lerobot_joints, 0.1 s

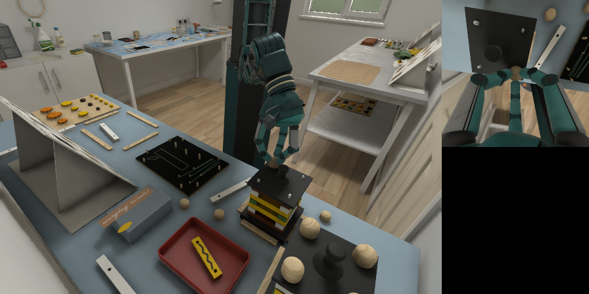R joints -12 1 121 21 -80 152, 433 117 161, 11 4 -99, -72 -68 -11, 15, tips 0 -16 153, 15 9 154, -12 7 152. Torso joints 798. Base. Camera 900 75 501, -80 -16 -58, -23 97 3
{"j1.pos": -11.9, "j2.pos": 1.4, "j3.pos": 120.8, "j4.pos": 20.7, "j5.pos": -80.3, "j6.pos": 151.9, "grip.pos": 10, "thumb_x.pos": 0.0, "thumb_y.pos": -15.6, "thumb_z.pos": 153.1, "index_x.pos": 14.9, "index_y.pos": 8.6, "index_z.pos": 154.3, "middle_x.pos": -12.2, "middle_y.pos": 7.1, "middle_z.pos": 151.9, "t1.pos": 797.5, "forward.pos": 0.0, "left.pos": 0.0, "turn_left.pos": 0.0}

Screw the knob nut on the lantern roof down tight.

{"j1.pos": -9.2, "j2.pos": 3.4, "j3.pos": 119.4, "j4.pos": 29.6, "j5.pos": -86.6, "j6.pos": 138.9, "grip.pos": 9, "thumb_x.pos": 0.0, "thumb_y.pos": -15.9, "thumb_z.pos": 152.0, "index_x.pos": 12.8, "index_y.pos": 7.6, "index_z.pos": 151.3, "middle_x.pos": -15.1, "middle_y.pos": 8.5, "middle_z.pos": 153.3, "t1.pos": 797.5, "forward.pos": 0.2, "left.pos": 0.0, "turn_left.pos": 0.0}
